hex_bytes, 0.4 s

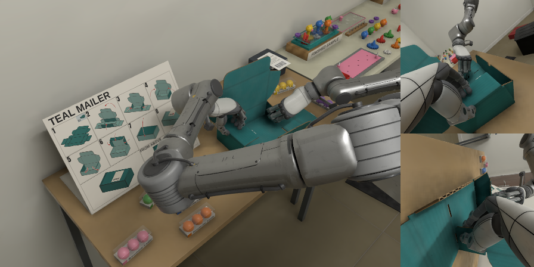R 265 887 1052, -51 73 46, -67 -1 -74, 0, tips 17 43 133, 24 57 135, 6 55 134, -12 52 130. L 103 832 921, 19 97 15, -82 24 -52, 27, tips 16 -32 133, 24 -75 134, 7 -75 134, -11 -74 131. Base. Camera 916, 0 68 73, 100 0 0

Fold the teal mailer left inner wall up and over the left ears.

800800800800800800FF18007FE80C8008008008008008008008008008267FB80D8457C4811C2D8078148097FD80180D80081680C8008198007FF801803
